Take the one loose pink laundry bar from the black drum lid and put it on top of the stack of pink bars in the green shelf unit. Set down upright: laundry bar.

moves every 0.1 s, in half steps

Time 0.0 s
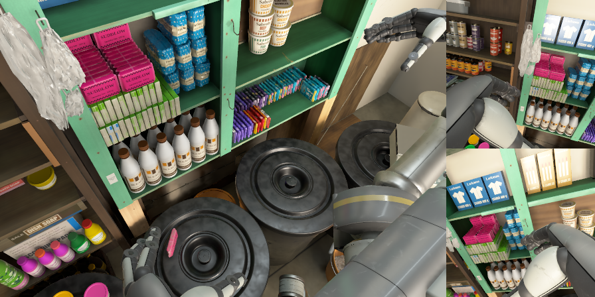C552 R571568361422556473466497594081t513490603i518589604m503590605r489590602l476588586e642617369 L493572271528566570591505459081t513510603i518411604m503411605r489410602l476412586e493611187

hold
R483508512499496497500t500503501i500497501m500496500r500496500l500497501
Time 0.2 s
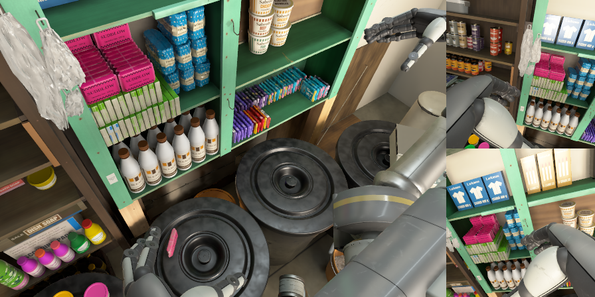C552 R571568361422556473465497594081t513490603i518589604m503590605r489590602l476588586e642617369 L493572271528566570591505459081t513510603i518411604m503411605r489410602l476412586e493611187

R457522530498492495500t500507501i500493501m500493500r500493500l500495503
R433536548495488493500t500510501i500490501m500490500r500490500l500493504
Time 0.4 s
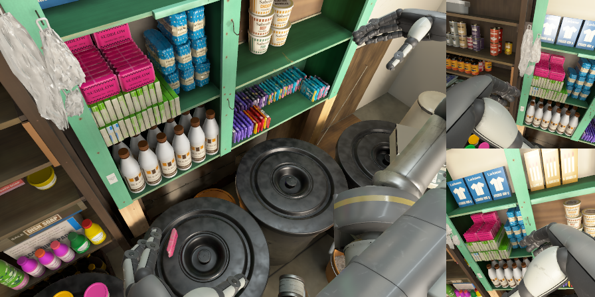C552 R565571365424558470462499592077t513494604i518583606m503584605r490584602l476584588e640618372 L493572271528566570591505459081t513510603i518411604m503411605r489410602l476412586e493611187

R422544556495486493500t500506501i500496501m500499500r500494500l500496502
R418550556495484491500t500513501i500495501m500497500r500495500l501496502
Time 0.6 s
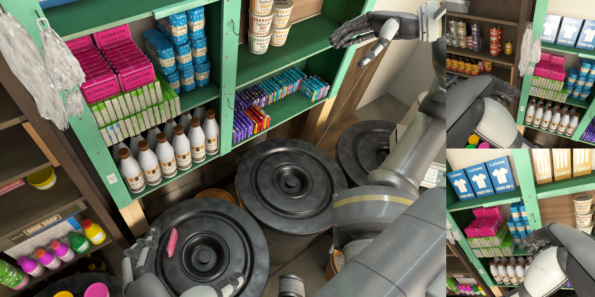C552 R557577371428559464457502590070t513499605i518581606m503582605r490580602l476581589e634621378 L493572272528566570591505459081t513510603i518411604m503411605r489410602l476412586e493611187

R418556552495484491500t500501500i500499500r500499500l500501500e448530548
R419560548497486492500t500501499m500495500r500497500l500498501
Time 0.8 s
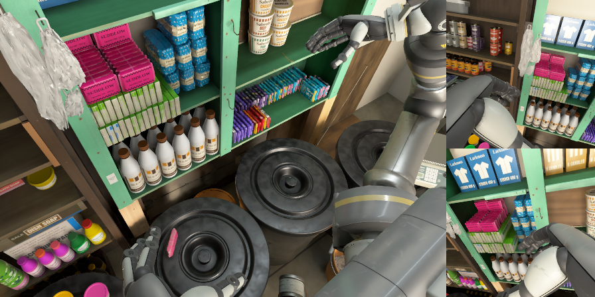C552 R548583376432561459451505587064t513503605i518578606m503580605r490579602l477581589e628624383 L493572271528566570591505459081t513510603i518411604m503411605r489410602l476412586e493611187

R423566545499488493500t500498499i500500499m500496500
R424572539499488493500i500498499m500497500
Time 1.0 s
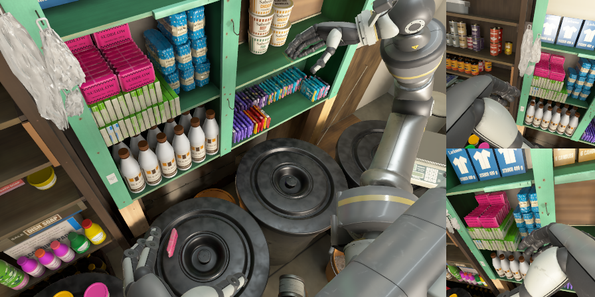C552 R540590381436562455447507585064t513502604i518578606m503578605r490577602l476579590e623628387 L493572271528566570591505459081t513510603i518411604m503411605r489410602l476412586e493611187

R427578532499488493500t500511500i500496500m500497500
R433586524500488496500t501526498i500488501m500493500l500499500
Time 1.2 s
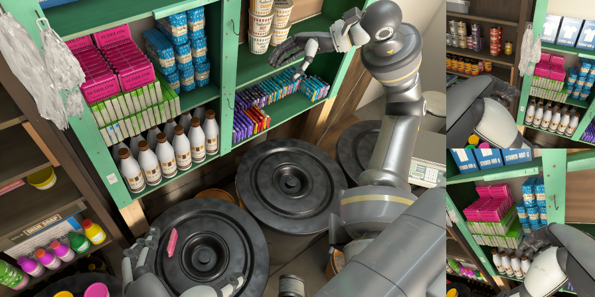C552 R532599383440564452444508582056t513507605i518576606m503576605r490577602l477579590e621631389 L493572271528566570591505459081t513510603i518411604m503411605r489410602l476412586e493611187

R442590514502488496500t500498500i500499500m500499500
R448596506501490498500i500503500m500502500
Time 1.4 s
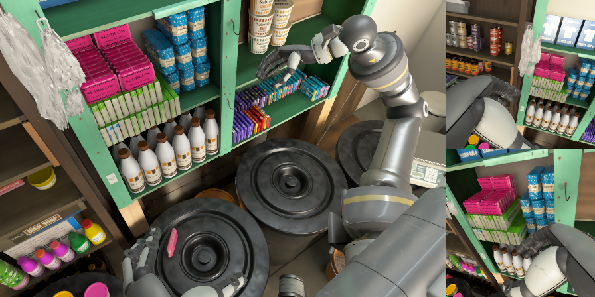C552 R526609385443564450440509579048t513513605i518572606m503574605r490577602l477578590e623634388 L493572271528566570591505459081t513510603i518411604m503411605r489410602l476412586e493611187

R453600497503492499500i500506499
R459602489504492502500
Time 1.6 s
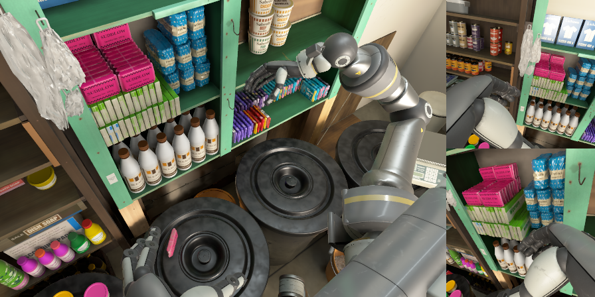C552 R521620384444565449437508578060t513503605i518576606m503576605r490577602l477578590e626635387 L493572271528566570591505459081t513510603i518411604m503411605r489410602l476412586e493611187

R462604482504492502500
R466604479504492502500
